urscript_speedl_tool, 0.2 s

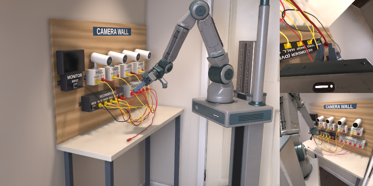R -23 295 1608, -75 56 -35, 21 -31 -93, 11. Base. Camera 542, 0 19 98, 100 0 0

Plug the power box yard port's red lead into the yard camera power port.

speedl(in_tool([-0.083, -0.061, -0.155, 0.13, -0.22, 0.66]), a=5)
rq_move(255)
set_base([0.000, 0.000, 0.00])
